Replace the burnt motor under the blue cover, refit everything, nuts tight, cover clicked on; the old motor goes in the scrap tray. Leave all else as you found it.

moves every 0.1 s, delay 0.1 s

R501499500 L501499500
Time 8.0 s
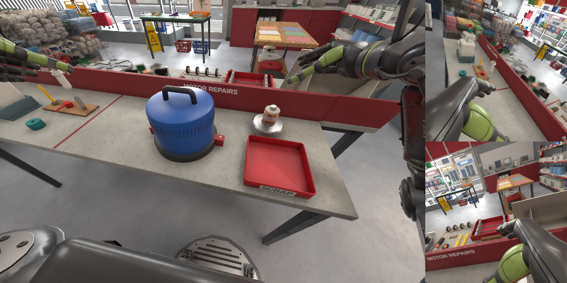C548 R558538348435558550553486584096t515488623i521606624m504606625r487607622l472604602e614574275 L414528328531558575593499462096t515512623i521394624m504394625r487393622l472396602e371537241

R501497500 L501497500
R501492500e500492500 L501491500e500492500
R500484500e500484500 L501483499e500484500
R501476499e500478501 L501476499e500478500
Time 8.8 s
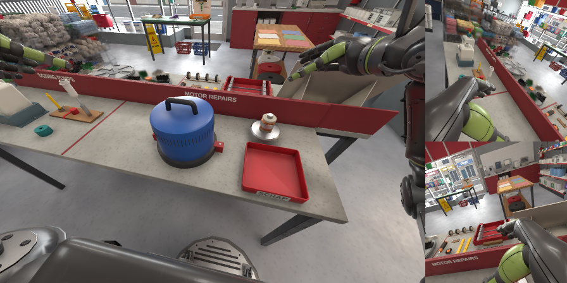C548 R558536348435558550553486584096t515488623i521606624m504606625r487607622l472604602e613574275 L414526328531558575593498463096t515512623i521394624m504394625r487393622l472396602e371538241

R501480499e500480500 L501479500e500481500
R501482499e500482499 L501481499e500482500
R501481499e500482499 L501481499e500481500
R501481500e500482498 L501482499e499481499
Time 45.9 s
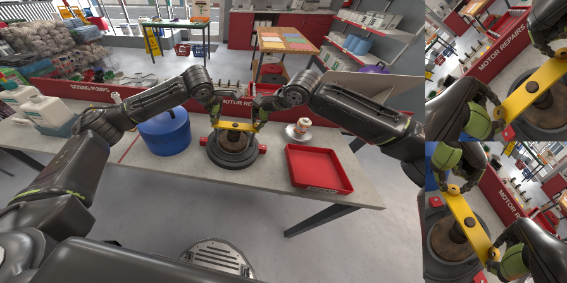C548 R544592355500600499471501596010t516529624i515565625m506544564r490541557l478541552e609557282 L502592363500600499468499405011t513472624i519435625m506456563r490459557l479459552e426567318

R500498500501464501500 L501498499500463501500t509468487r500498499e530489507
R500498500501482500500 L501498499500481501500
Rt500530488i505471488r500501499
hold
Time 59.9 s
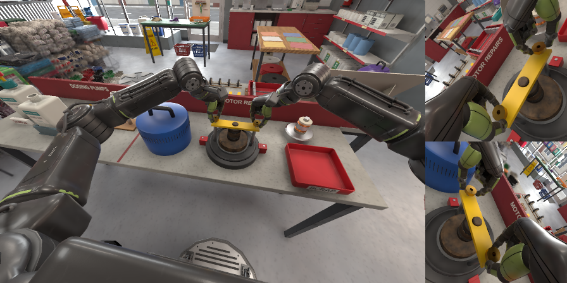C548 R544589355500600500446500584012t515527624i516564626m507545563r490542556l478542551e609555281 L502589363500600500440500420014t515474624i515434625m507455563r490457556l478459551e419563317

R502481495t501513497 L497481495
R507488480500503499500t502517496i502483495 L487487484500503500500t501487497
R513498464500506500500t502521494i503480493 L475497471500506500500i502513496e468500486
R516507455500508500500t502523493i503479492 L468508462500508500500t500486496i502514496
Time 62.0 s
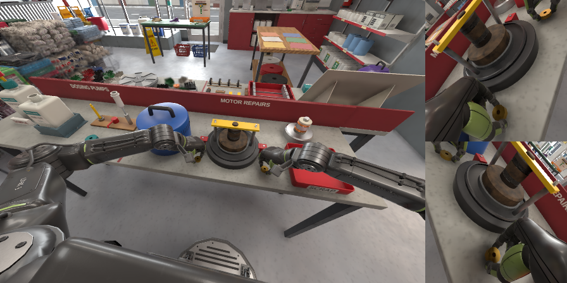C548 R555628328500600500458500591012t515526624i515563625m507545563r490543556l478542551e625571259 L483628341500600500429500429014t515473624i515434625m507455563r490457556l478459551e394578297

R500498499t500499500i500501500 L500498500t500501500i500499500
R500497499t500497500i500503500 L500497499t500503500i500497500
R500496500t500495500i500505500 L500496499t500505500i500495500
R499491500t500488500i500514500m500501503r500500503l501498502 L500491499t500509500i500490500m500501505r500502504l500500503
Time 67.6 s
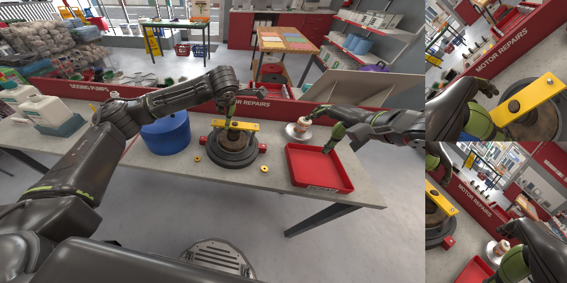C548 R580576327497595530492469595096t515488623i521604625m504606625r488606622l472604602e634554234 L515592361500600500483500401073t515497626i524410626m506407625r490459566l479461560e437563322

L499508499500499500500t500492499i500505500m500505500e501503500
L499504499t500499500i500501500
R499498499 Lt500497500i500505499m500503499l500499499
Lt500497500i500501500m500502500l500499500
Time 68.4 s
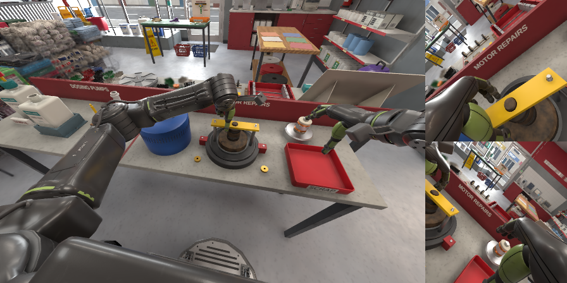C548 R581576327497595530492469595096t515488623i521604625m504606625r488606622l472604602e634554233 L515595361500600500484500401054t515488624i524419625m506418625r490459566l479461560e437564322

Lt500488500i500512500m500512500
Lt500489500i500512500m500512500
Lt500490500i500505500m500507500
Lt500494499i499503499m500502499
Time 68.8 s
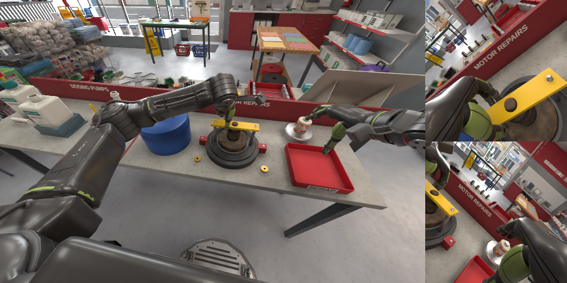C548 R581576327497595530492469595096t515488623i521604625m504606625r488606622l472604602e634554233 L515595361500600500485500401036t515480625i524429626m506429626r490459566l479461559e437564322

Lt501483496i498508498m500506497r500500497l500500498
Lt502474492i498513496m500512495
Lt503474492i499514496r500500497l500500497
Lt503472492i499516496m499515495r500500497
Lm499515495l501499498
Lr500500497l501499498
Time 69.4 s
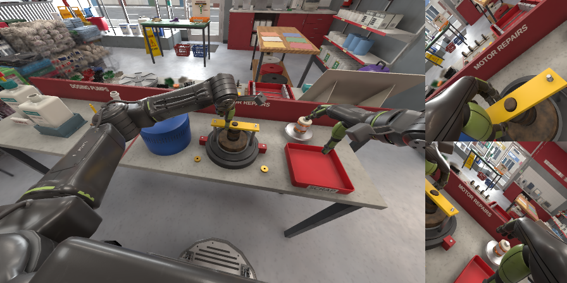C548 R581576327497595530492469595096t515488623i521604625m504606625r488606622l472604602e634554233 L515595361500600500484500401034t515478624i524429625m506429625r490459562l479460556e437564322

Ll500499498
Lt503472491r500500497l500500498
Rt500511502i500495501m500494500r500495500l500496502 L499498499500500499500
Rt500516502i500488501m500488500r500488500l500491505 L499496500499500497500r500499498l500499498
Rt500513501m500488500r500489500l500490505 L498493500499500495500
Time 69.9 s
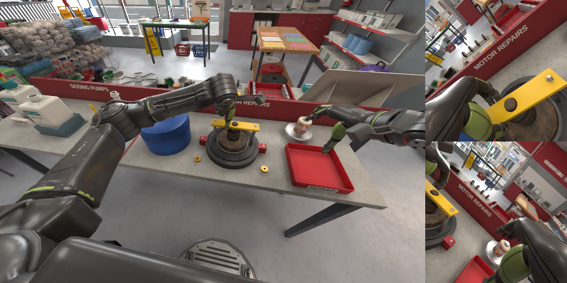C548 R581576327497595530492469595096t515490624i521602625m504605625r488605622l472603603e634554233 L515595361500600500485500401034t515479624i524430625m506429625r490459558l479460553e437564322

Rt500503500i500494499m500495500r500490500l500495502 L498488500499500496500
Rt500502500i500500499m500495500r500496500l500497501 L499483500500500498500r499499499l500499499
Rt499500500i500503500m500499500r500497500 L499478500
Rt500512500i500497500m500497500 L497474499
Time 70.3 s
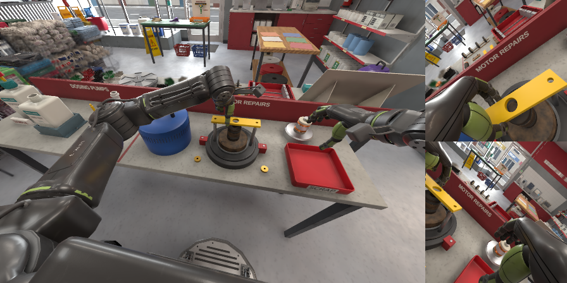C548 R581576327497595530492469595075t515502625i521592626m504593625r488592622l473590609e634554233 L515590362505600499484500401034t515479624i524430625m506429625r490458557l478458552e436563321

Rt500501500i500498500m500498500 L489469500
Rt501513500i500493500m500495500 L479467501501502499500
Rt500495500i501500500m500499500 L464475501502503499500
R496498500 L452486502503504499500
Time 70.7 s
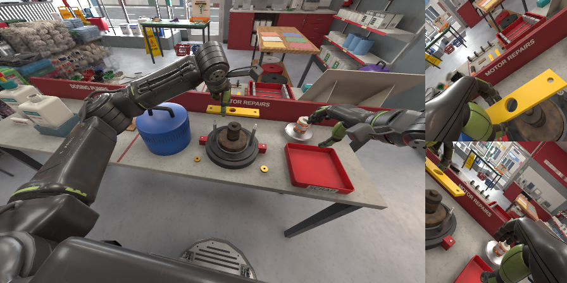C548 R580576327497595530492469595062t515511625i521588626m504589625r488591622l473590609e634554233 L509577362506600500483501402034t515479624i524430625m506429625r490458556l478458551e433557321

R489498505499500501500t500492499 L447491503504504499500e451502484
R480498511498500502500t500497499 L447492502503504499500e453500481
R470499519497499504500 L448492502503504499500e455501478
R462499524496499505500e488498548 L448493503503505499500e456502475
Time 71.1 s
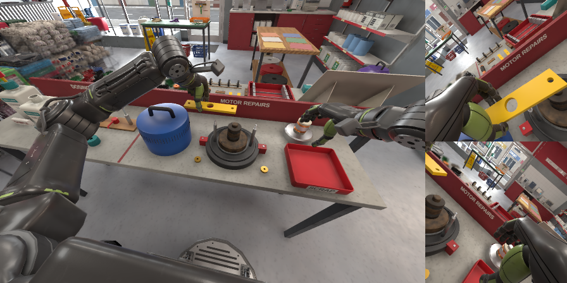C548 R575577330495596528492471595071t515504624i521590626m504590625r488591622l473590609e633554239 L487574363508600505477506403034t515479624i524430625m506429625r490458556l478458551e413558315

R457498527495499505500 L448492503503505499500e458500472
R455496527495499505500 L448491502503504499500
R455498527495498506500 L450491502503504499500
R456498527496498506500 L454492502503504499500
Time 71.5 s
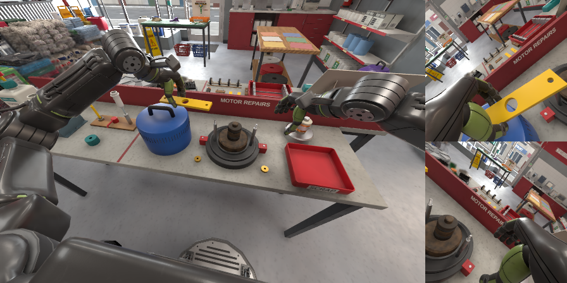C548 R556575342487597521492478597071t515503624i521590626m504590625r488591622l473590609e626552260 L465570364509599509471512405034t515479624i524430625m506429625r490458556l478458551e395558303

R457500527496499506500 L463494501502503500500
R457502526496499506500 L474495500502502500500
R460512523496499505500e469503532 L488496500
R465523519497499504500e473508525 L497498499
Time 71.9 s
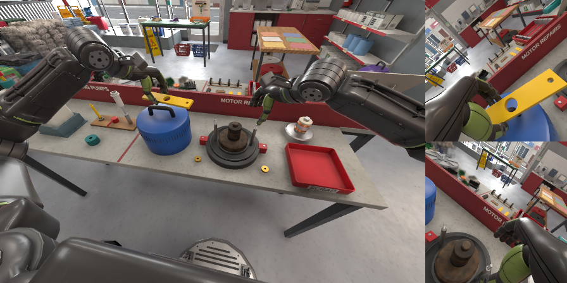C548 R540576352479597514492484598071t515503624i521590626m504590625r488591622l473590609e613553278 L452568365511599512467515407034t515479624i524430625m506429625r490458556l478458551e386558292

R474533513e481516516
R481539507e486523510
R487537502501500501500e491522505
R490533501e492517504
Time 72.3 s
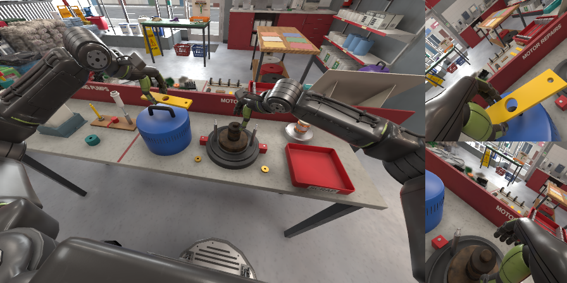C548 R526592359476596511491487599071t515503624i522590626m504590625r488591622l473590609e604559286 L451569365511599512467515407034t515479624i524430625m506429625r490458556l478458551e385558292

R494525501
R497518500
R499510499
hold
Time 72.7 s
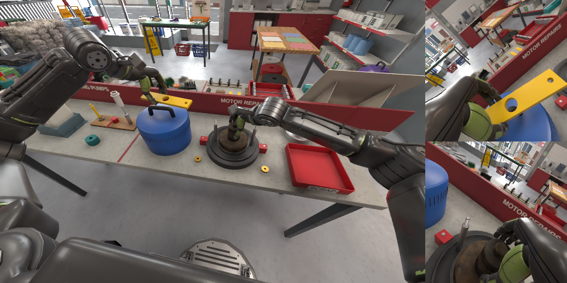C548 R523602359475596511491486599071t515503624i522590626m504590625r488591622l473590609e602565287 L451569365511599512467515407034t515479624i524430625m506429625r490458556l478458551e385558292

hold
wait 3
R503498499 L502499498
hold
L502498499
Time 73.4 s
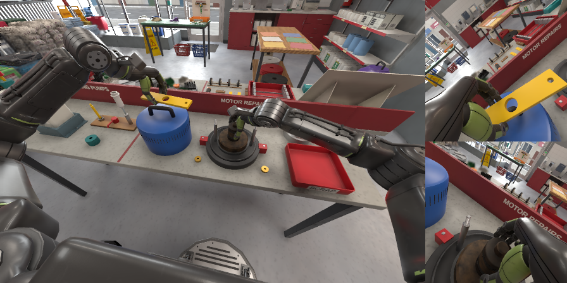C548 R524602359475596511491486599071t515503624i522590626m504590625r488591622l473590609e602566287 L451569365511599512467515407034t515479624i524430625m506429625r490458556l478458551e385558292

R501499498
hold
Rt500506500i499497500m500495500r500496500l499497500
Rt500513500i499490500m500488500r500489500l499489500
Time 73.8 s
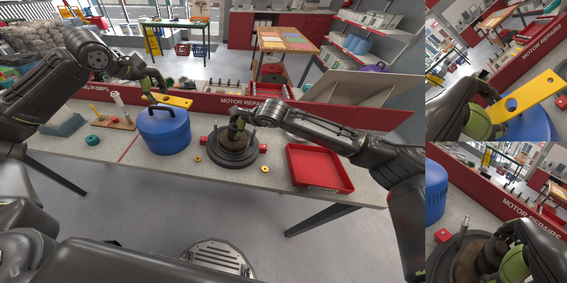C548 R524602359475596511491486599071t515503624i522590626m504590625r488591622l473590609e602566287 L451568365511599512467515407034t515479624i524430625m506429625r490458556l478458551e386558292

R500499498t500513500m500488500r500488500
Rt500512500i500490500m500488500r500488500
Rt500498500i500489500m500488500r500488500l500492499
Ri500487500m500500499r500490500l500495500
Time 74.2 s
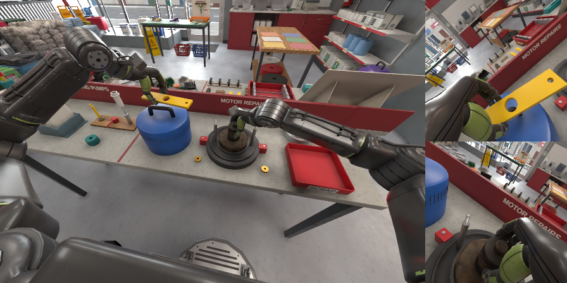C548 R524602359475596511491486599051t515513625i521579626m504579626r488577622l472578609e602566287 L451568365511599512467515407034t515479624i524430625m506429625r490458556l478458551e386558292

Rt501517498i500493499m500496498r500498500l500498500
Rt503539491i500487496m500493497
Rt505554481i499479493m500487497
Rt505550481i499476493m500486496
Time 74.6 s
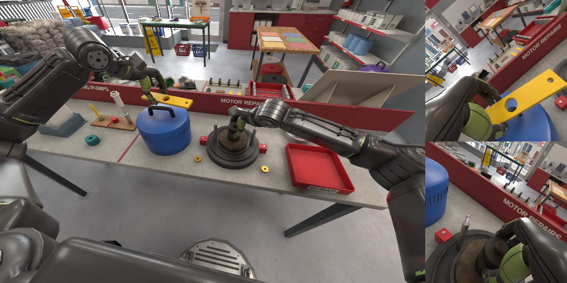C548 R524602359475596511491486599048t515514624i521577626m504578625r488572622l472574609e602566287 L451568365511599512467515407034t515479624i524430625m506429625r490458556l478458551e386558292

Rt505550480i499471492m501481495r500497500l500497500 L501499499
Rt505549481
Rm501480495
Rr500493498
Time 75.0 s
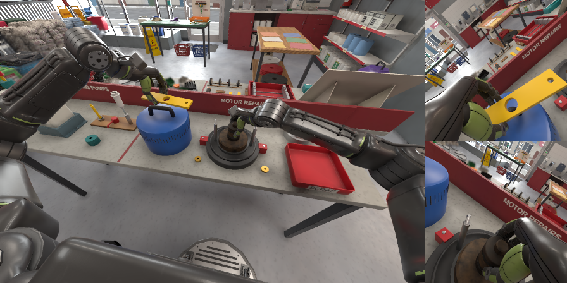C548 R524602359475596511491486599047t515516624i521578626m504579625r488571622l472572609e602566287 L451569365511599512467515407034t515479624i524430625m506429625r490458556l478458551e386558292

Rt503544484i499474493m501482495r500494498
Rt502536489i499478495m501485496r500497499
R501498498r500499500
R501492498
R501485499t502539488i499477495m500484496
R501476499t503544485i499474494m500483496
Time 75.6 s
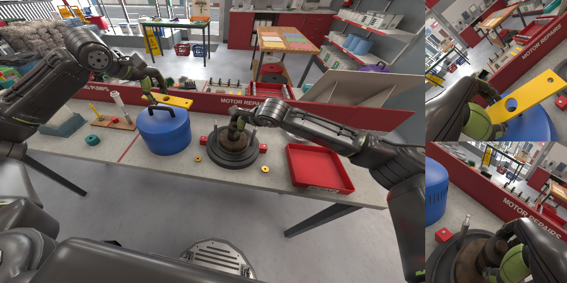C548 R524602359476596510491487599048t515515624i521578626m504578626r487569622l472572609e602565286 L451569365511599512467515407034t515479624i524430625m506429625r490458556l478458551e386558292

R500469498t504548482i499472493m501481495r501498499
R500457498t505550480i500471492
R500448498m501480494r501497499e496474505
R501443499r501495499e496470504 Le501500501
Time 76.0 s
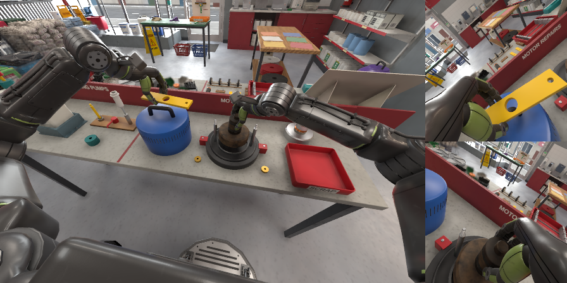C548 R524592358475596511491487599047t515515624i521577626m504578626r487569621l472572609e602561287 L451568365511599512467515407034t515479624i524430625m506429625r490458556l478458551e385558291

R502444498500501500500e494471504
R505444498e495472502 Le501501501
R510447495500501500500r500498500e498474499
R523455490501504500500e510477490
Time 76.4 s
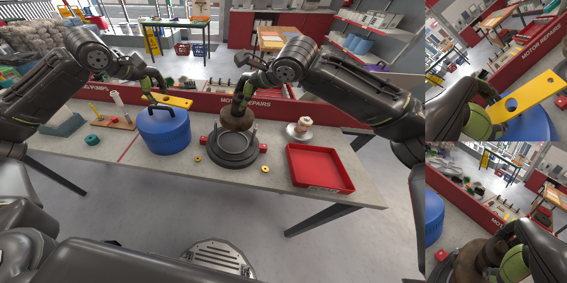C548 R524569358475596511492487599047t515515625i522577626m504578626r488569621l472572609e600549288 L451569365510599512467515407034t515479624i524430625m506429625r490458556l478458551e386558291

R538469484500506500500e521487482
R547482481500508500500r501500500e528495476
R550490480500508500500e531501472
R549494479500508500500e530504470
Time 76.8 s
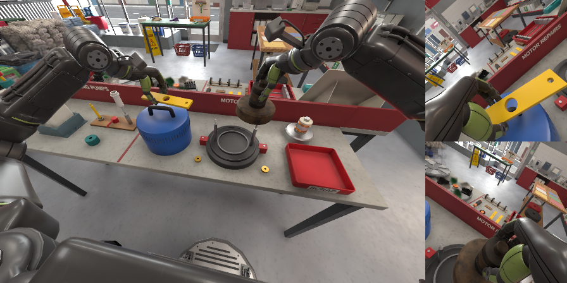C548 R541557352476596514502486599047t515515625i522577626m504578626r488569622l472572609e608543281 L451568365511599512467515407034t515479624i524430625m506429625r490458556l478458551e385558291

R548494480500508500500r500498499e527502469
R548494480500508500500e525504468
R548494480500508500500r500496499e523504467
R549496479500508500500e521503465
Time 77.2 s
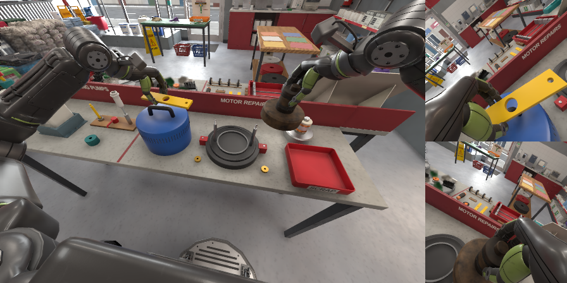C548 R559556345477596517512486598047t515515625i522577626m504578626r488569622l472572609e621545268 L451568365511599512467515407034t515479624i524430625m506429625r490458556l478458551e385558291

R548498480500508500500e519503464
R546505480500507500500
R544513481500507499500
R540523483500505499500
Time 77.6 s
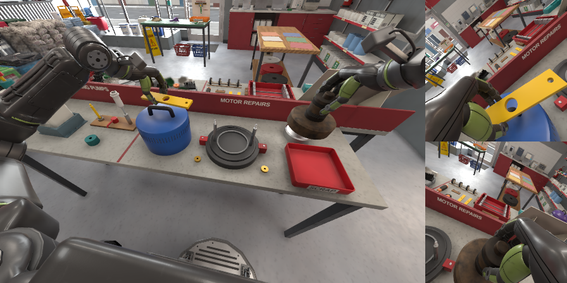C548 R582559337479596519525486596047t515515625i522577626m504578626r487569622l472572609e629547252 L451568365510599512467515407034t515479624i524430625m506429625r490458556l478458551e385558292

R535530486500503500500i498471491m501481494r501498500
R528537488
R522540489500501500500
R519541490r500499499
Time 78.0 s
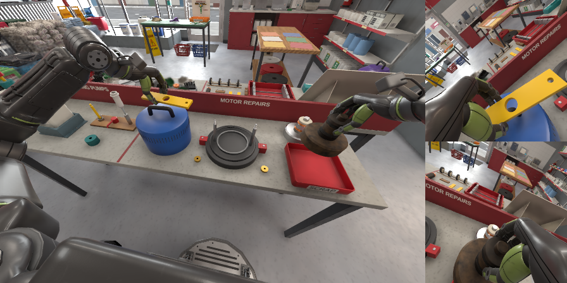C548 R596574331480596520529486595047t515515625i522577626m504578626r488569622l472572609e634553236 L451568365510599512467515407034t515479624i524430625m506429625r490458556l478458551e385558292

R517539492
R514530493
R510520494r501495499
R505507497
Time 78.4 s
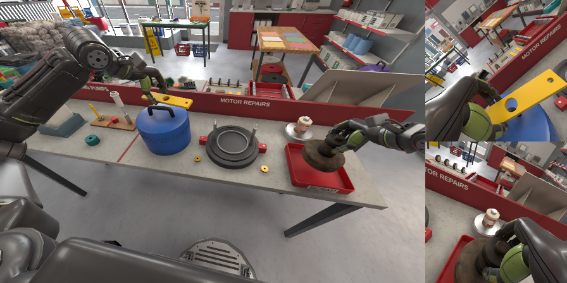C548 R603591328481596520529486595047t514515624i522577626m504578626r488570621l472572609e635556226 L451568365510599512467515407034t515479624i524430625m506429625r490458556l478458551e385558292

R500500498
Rr500497499
hold
hold
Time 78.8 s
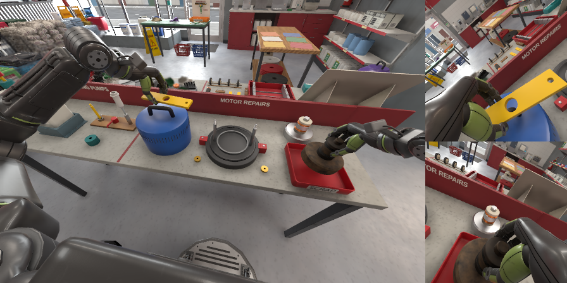C548 R604594328481596520529486595047t514515625i522577626m504578626r488569621l472572609e635556224 L451568365510599512467515407034t515479624i524430625m506429625r490458556l478458551e385558292

hold
hold
R498494499
hold
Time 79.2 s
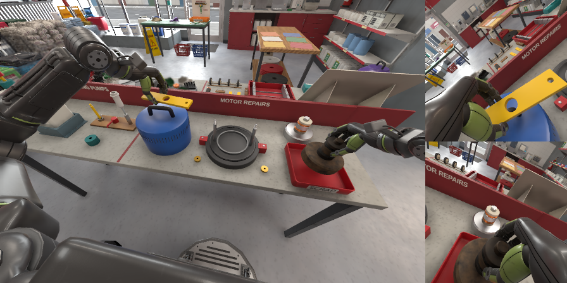C548 R604594328481596520529486595047t514515625i522577626m504578626r487569621l472572609e635556224 L451568365510599512467515407034t515479624i524430625m506429625r490458556l478458551e385558292

R498495499
hold
hold
R501502501498500499500
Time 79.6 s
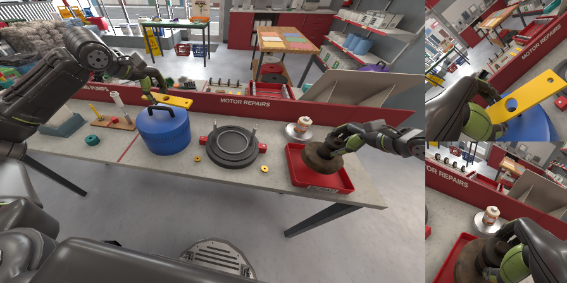C548 R604593328481596520529486595047t514515625i522577626m504578626r487569621l472572609e635556225 L451568365510599512467515407034t515479624i524430625m506429625r490458556l478458551e385558292

R503510503496500498500
R503519503
R501523502499500499500
R500521499499500499500
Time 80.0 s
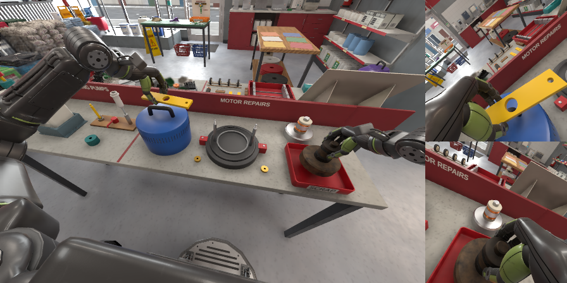C548 R605601330482597516529490595047t514515625i522577626m504578626r487569621l472572609e635558227 L451568365510599512467515407034t515479624i524430625m506429625r490458556l478458551e385558292

R499513498t507550479r501496500
R499507499
R499504499r501498500 Lt502472492i498516496m500513496r500499499
R499501499r501503500e500498502
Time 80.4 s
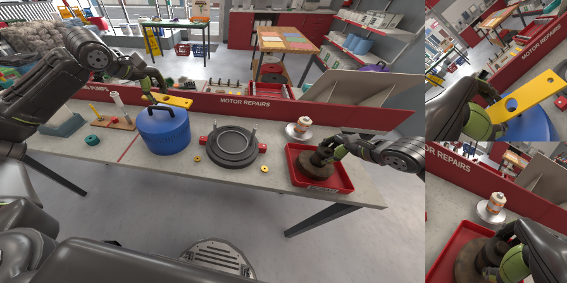C548 R605608330483597515529490595047t516515624i522577626m504578626r488568622l472572609e634559228 L451568365510599512467515407034t515479624i524430625m506429625r490458556l478458551e385558292

Re500498501
Rt504550479r500499500
Rr500494499
R500502499t502540488i498478495m500486497r500495499
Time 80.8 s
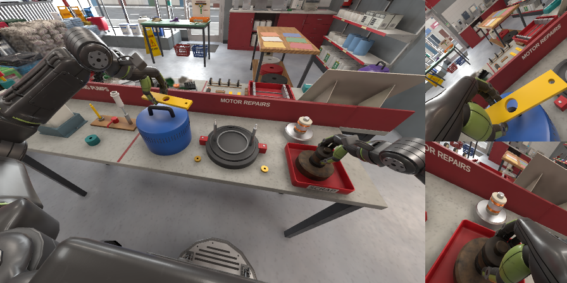C548 R605609330483597516529489595047t517515625i522577626m504578625r488570622l472572609e635559228 L451568365510599512467515407034t514479624i524430626m507429625r490457556l478458551e385558292

Rt500514498i499493499m500495499r500500499
R500501498t500499500i500501500m500501500r500504500l500501500
R500500499t500497500i501503500m500503500r501506500l500504500
Rt500496499i500505500m500505500r501507501l500506500
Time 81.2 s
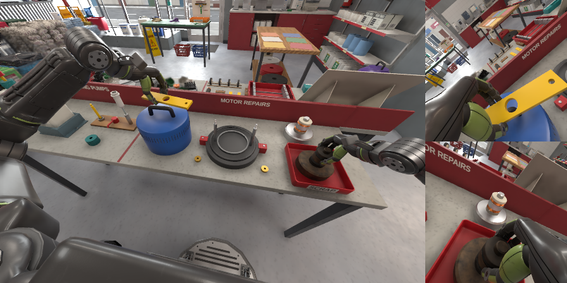C548 R605609330483597516529489595049t516514625i521578626m504579626r488570621l472572609e635559228 L451568366510599512467515407034t514479624i524430626m507429625r490457556l478458551e386558293

R500498499t499485499i500516500m500516500r500517500l500519499
R499497498i499513500m500512500r499517500l500517499 Lt504472492
Rt499493500i500506500m500505500
R499496499t499501500
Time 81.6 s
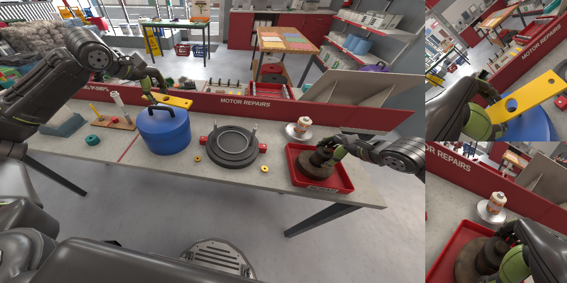C548 R605609330483597515529490595076t516501624i521592626m504592626r488586622l472590609e635559228 L451568365510599512467515407034t515479624i524430626m507429625r490457556l478458551e385558292

R500487499t500504501i500498500
R500477499t500503500
R500468499
R500462501
